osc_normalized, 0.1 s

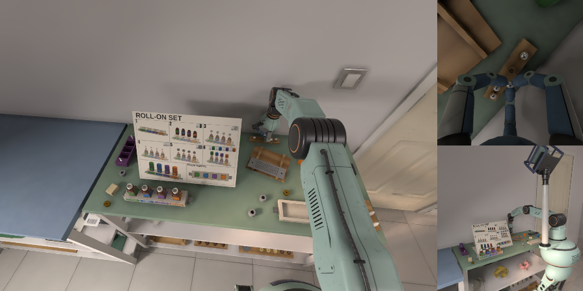R 701 59 834, 5 6 -100, 100 7 6, 11, tips 0 -14 132, 12 7 132, -11 6 132. Base. Camera 44 218 1562, 62 7 -78, 11 -99 0

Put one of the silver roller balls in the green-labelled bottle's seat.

[0.002, 0.000, 0.009, 0.000, 0.000, 0.000, 0.90, 0.000, 0.000, 0.000, 0.000, 0.000, 0.000, 0.000, 0.000, 0.000, 0.000, 0.000, 0.000]
